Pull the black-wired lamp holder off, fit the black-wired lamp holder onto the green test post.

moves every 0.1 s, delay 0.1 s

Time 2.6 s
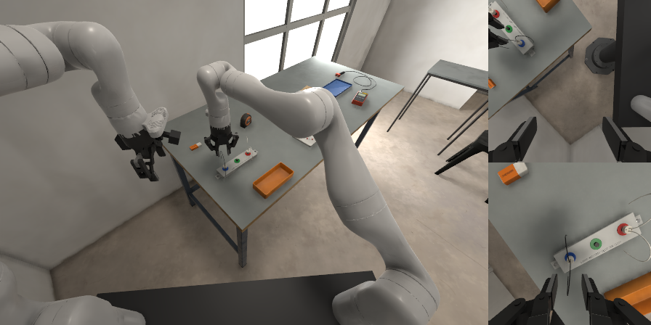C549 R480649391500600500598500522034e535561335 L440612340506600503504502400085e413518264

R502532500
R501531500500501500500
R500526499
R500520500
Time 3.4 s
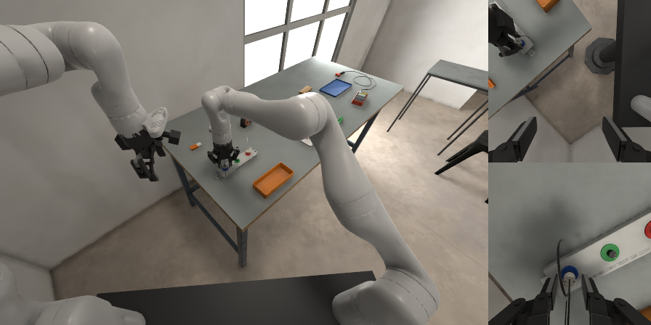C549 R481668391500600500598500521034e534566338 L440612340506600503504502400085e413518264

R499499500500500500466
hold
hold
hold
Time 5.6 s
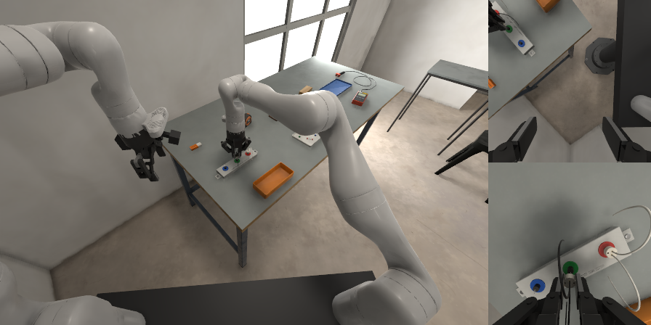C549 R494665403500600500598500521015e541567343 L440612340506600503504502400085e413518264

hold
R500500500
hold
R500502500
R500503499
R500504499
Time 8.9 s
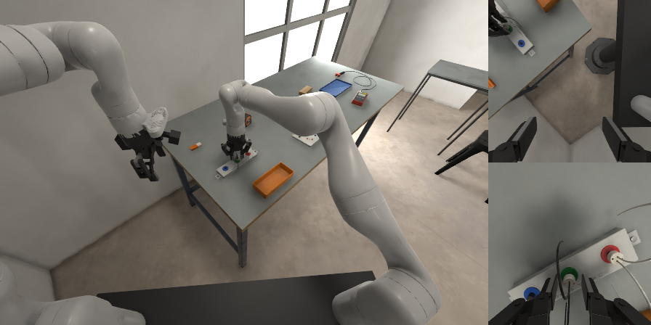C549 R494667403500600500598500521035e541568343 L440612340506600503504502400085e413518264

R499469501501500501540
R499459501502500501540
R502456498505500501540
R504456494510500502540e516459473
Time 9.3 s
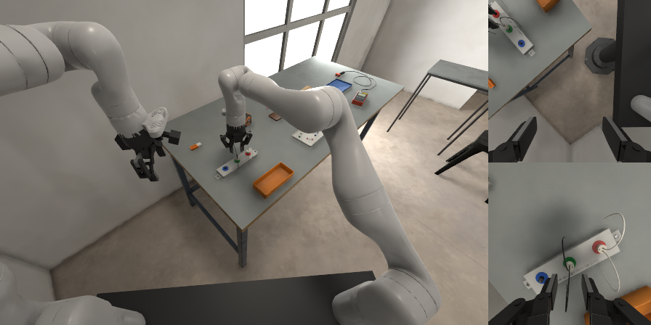C549 R494651403499600504598500521035e543559338 L440612340506600503504502400085e413518264

R507461489512500502540e521453465
R510471484511500502540
R513480480510500502528
R515485478510500502500
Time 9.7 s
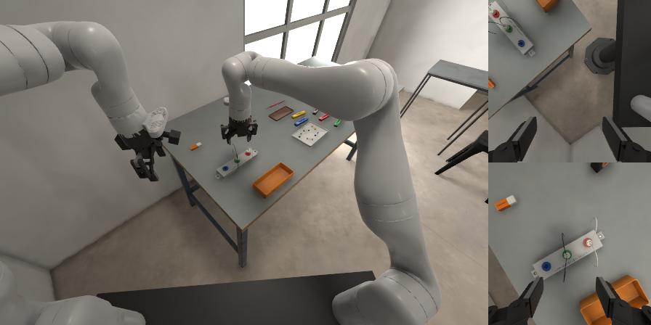C549 R498637396496598521598500521075e552540322 L440612340506600503504502400085e413518264

R514485479508500502500
R511489482505500501500
R507496491503500500500
hold
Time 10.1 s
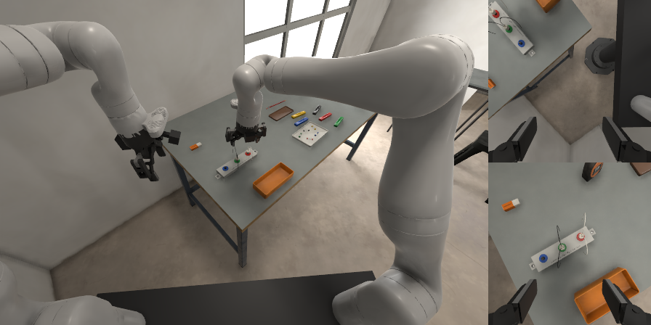C549 R503633389494595531598500521085e558531309 L440612340506600503504502400085e413518264

hold
hold
hold
hold
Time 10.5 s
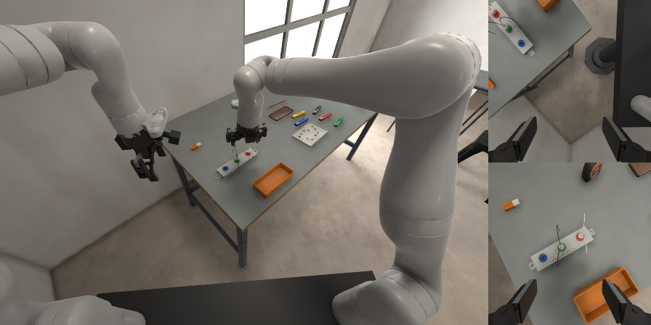C549 R503633389494595531598500521085e558531310 L440612340506600503504502400085e413518264

hold
hold
hold
hold
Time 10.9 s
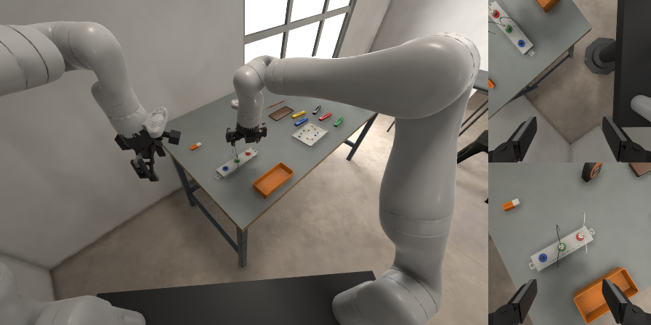C549 R503633389494595530598500521085e558531310 L440612340506600503504502400085e413518264

hold
hold
hold
hold
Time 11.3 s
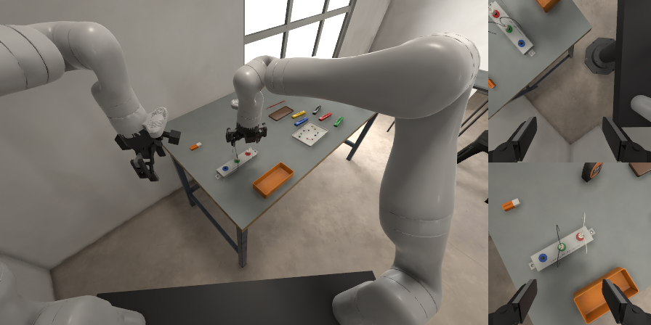C549 R503633389494595530598500521085e558531310 L440612340506600503504502400085e413518264

done
